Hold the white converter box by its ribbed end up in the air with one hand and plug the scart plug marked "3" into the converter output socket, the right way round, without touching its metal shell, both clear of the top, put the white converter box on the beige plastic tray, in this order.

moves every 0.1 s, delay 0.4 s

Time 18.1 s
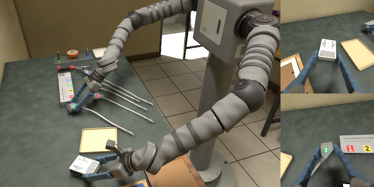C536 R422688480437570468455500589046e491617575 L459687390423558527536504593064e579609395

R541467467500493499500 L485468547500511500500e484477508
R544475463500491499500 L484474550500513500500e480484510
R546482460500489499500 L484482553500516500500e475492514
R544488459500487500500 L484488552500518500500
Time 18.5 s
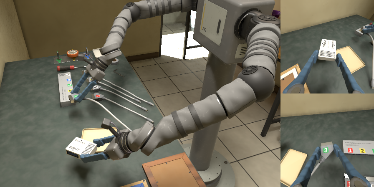C536 R428670475438570465451500587046e488607577 L457669397425557532541503591064e580596393

R535493463499487499500 L487493544500518501500
R524497470499488499500 L490497533500516501500
R512499480499491499500 L494499520500512500500
R505500486 L497499512501509500500
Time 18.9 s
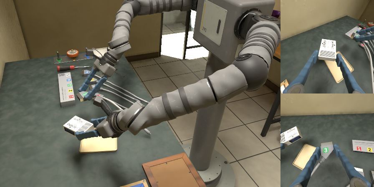C536 R443661463442571460443500582046e489600571 L452660413430558542554503584064e574590396

R501500492500497500500 L499500505
hold
R499500499500499500500
hold
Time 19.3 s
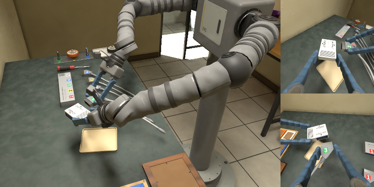C536 R452659452449571452432501574046e490600566 L448658426439558555569504572064e565591401

hold
hold
hold
hold
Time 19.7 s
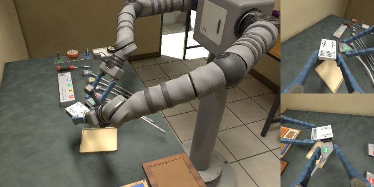C536 R453659450450571450430501572046e490600564 L448658427442557558572503569064e563593403

hold
R497500497
R494500494
R492500493
R493500493
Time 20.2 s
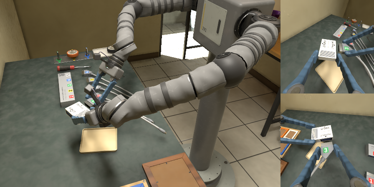C536 R452659450450571450430501571046e490601565 L448658427442557558572503569064e563593403

R495500495
R496500496500501500500
R497500497
R497499497
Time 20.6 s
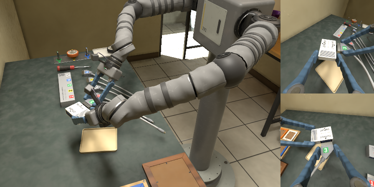C536 R450659448450571450430501572046e491601563 L448658427442557558572503569064e563593403

hold
hold
R499500499
hold
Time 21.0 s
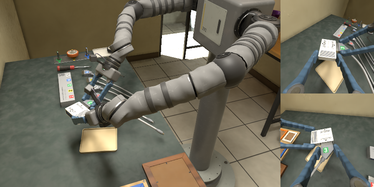C536 R449659447450571451431501572046e491601561 L448658427442557557572503570064e563593403

hold
hold
hold
hold
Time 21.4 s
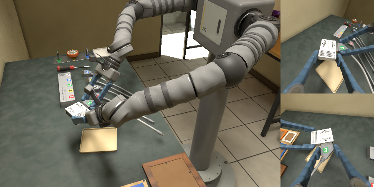C536 R449659446450571451431501572046e492601561 L447658427441557557572503570064e563593403

hold
R500499498500499500500 L501500504500502500500
R499498496499499501500 L502501507501503499500
R498497493 L502502511501504499500
R498496490498498501500 L502502515502505499500
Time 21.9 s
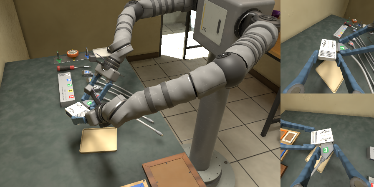C536 R449659446450571451431501572046e492601560 L447658427441557557571503570064e563593402

R498496488498497501500 L503502518503506499500
R499495486497496501500 L503502521503507498500
R498495485 L503503522503508498500
R498496484497496502500
hold
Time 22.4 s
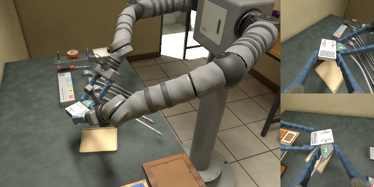C536 R448659446449571451431500572046e492601560 L447658427442558558572503569064e563593403

R500496485
hold
hold
hold
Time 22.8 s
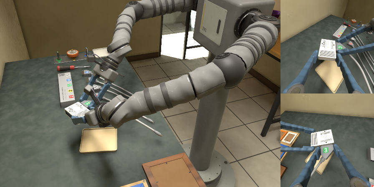C536 R447659445450571451431501572046e492602559 L447658427442557558572503569065e563593403

R505495486497496501500 L503503525504510498500
R507495486496496501500 L503502526505511497500
R506495485 L503502527505511497500
R503496483496496501500 L502502527
hold
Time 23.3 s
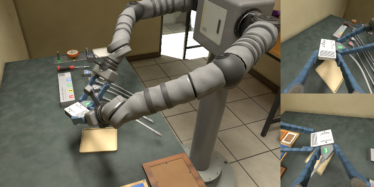C536 R447659445449571451431501572046e492602559 L447658427442557558572503569064e563593403

L502503527503508499500
hold
hold
hold
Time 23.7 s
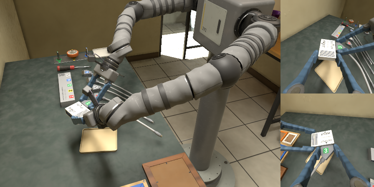C536 R447659445449570450431502572046e492602559 L448658427445557561575501566065e561594404

hold
hold
hold
R503497489497496502500 L502501519502505499500
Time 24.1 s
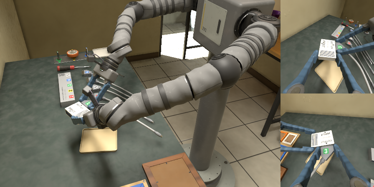C536 R447659445449570450431502573046e492602559 L448658427445556562575501566064e561595404

R502498493 L501501511501503499500
R501500497 L500500505500502500500
R500501499497497502500 L499501501500501500500
R500501500 L499501500
L500500500500500500500
R501500500
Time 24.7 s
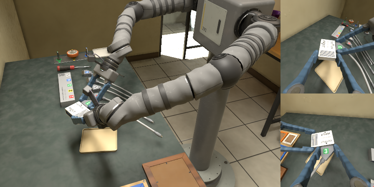C536 R447658445449569449431502572046e492602560 L448658427445556561575501567064e561594404

hold
hold
hold
hold
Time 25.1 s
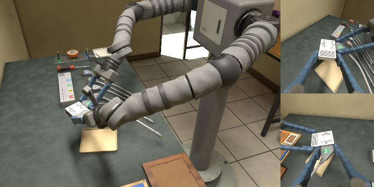C536 R447659445448567447429502571046e491604562 L447658427445557561575501566064e561595404

hold
hold
R500500500500500500510
R500500500500500500508
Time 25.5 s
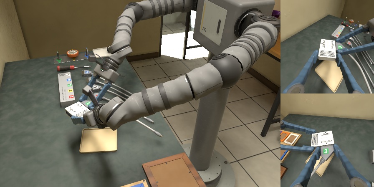C536 R447659445448567446429502571046e491604562 L448658427445557561575501566064e561594404

hold
hold
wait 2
R501502501501503499500
R503505503502509499500e503492489
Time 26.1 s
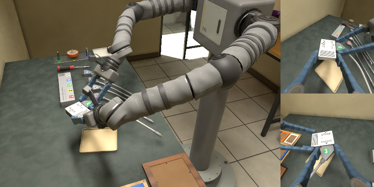C536 R447659445448567446429502571055e491604562 L447658427445557561575501566064e561595404

R505507503503513499500e505486481
R506508504503515499500e507481477
R504507504503513499500e507481479
R503505503502510499500e506484484
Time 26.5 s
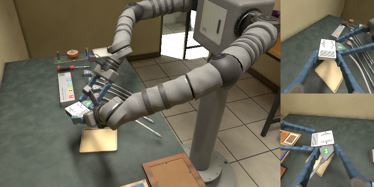C536 R447659445448567448430502572054e491604562 L447658427445557561575501566064e561594404

R502503502501506500500e504489489
hold
hold
hold
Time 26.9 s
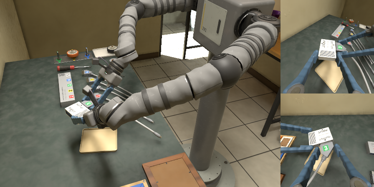C536 R449662446441569458443501582054e493599555 L447658427445557561575501566064e561594404

hold
R500500500500500500460
R500500500500500500460
R500500500500500500460
hold
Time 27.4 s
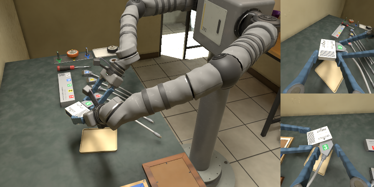C536 R449662447440570461446500584054e494596553 L447658427445557561575501566064e561594404

R500500500500500500460
R500500500500500500490
R500500500500500500490
R500500500500500500490
hold
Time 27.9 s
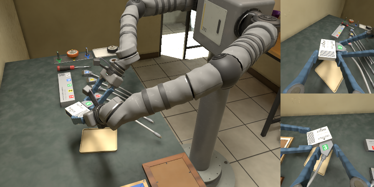C536 R449662447440570461446500584045e494596553 L448658427445557561575501566064e561594404

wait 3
R500498496500498499500 L500500506501502499500
R500497493500496499500 L501501512502504499500
R501496490500495500500 L501502517503506499500
R502495487499494501500 L503502522504507499500
R502495485 L503502524504508499500
R502495484498494501500 L502502525
R502495483 L502503526
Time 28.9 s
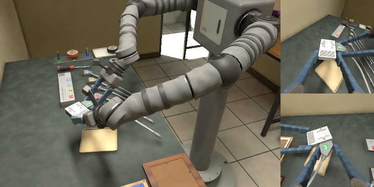C536 R449662446441570461445500584045e494596553 L447658427445557561575501566064e560595405

R503496483
R504495483 L501503525
hold
R504495484499494501500
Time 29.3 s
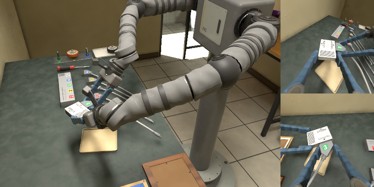C536 R448662446441570461445500584045e494596553 L447658427445556563576501565064e560595405

L501503526504506498500
hold
hold
R504497488499495501500 L501502519502505499500
